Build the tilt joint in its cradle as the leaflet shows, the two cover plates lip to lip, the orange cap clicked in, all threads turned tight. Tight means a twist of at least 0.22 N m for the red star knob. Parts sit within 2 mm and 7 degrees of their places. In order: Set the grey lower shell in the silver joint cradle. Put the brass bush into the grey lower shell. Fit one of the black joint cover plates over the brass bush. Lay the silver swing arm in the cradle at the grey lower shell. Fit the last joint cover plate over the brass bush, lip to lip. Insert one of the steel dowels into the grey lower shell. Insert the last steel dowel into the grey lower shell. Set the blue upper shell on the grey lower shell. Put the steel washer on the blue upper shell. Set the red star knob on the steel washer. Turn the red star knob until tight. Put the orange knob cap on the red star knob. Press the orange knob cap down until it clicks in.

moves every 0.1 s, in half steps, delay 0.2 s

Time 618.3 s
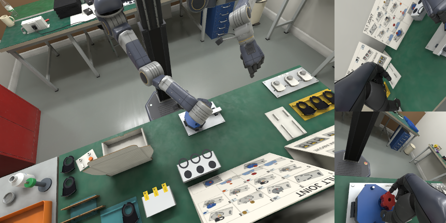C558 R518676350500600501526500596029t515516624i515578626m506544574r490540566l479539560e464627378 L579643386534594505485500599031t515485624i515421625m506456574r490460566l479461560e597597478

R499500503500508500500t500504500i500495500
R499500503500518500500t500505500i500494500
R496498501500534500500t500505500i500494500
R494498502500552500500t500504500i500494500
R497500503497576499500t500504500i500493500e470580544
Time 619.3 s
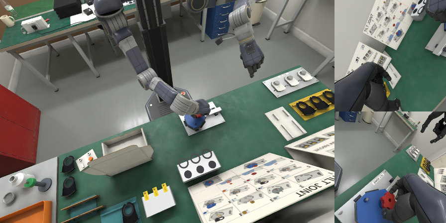C558 R518676350499600500583501556020t514521624i515570626m506544574r490540566l479539560e454650392 L579643386534594505485500599031t515485624i515421625m506456574r490460566l479461560e597597478

R497498503500596500500m500500497r500500497l501501497
R499498503500580500500m500500497r500500497
R500496504498548501500t507525492i502473490m500500497r500500497l500500498
R500496504498518501500m500500497l500500498
R499498503m500500497r500501497l500500498
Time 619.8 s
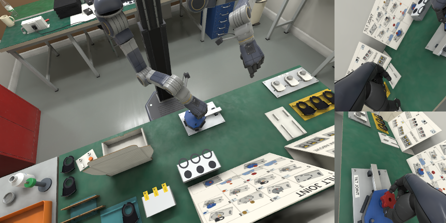C558 R517676350500600501591500458015t512526623i518568625m506544568r490540560l479540555e448661409 L579643386534594505485500599031t515485624i515421625m506456574r490460566l479461560e597597478

hold
Rt509525492i500473490m500501498l500501499
R500498504500502500500
R500498504500516500500t510525492m500501498r499501499l500501499
R499498503501530502500
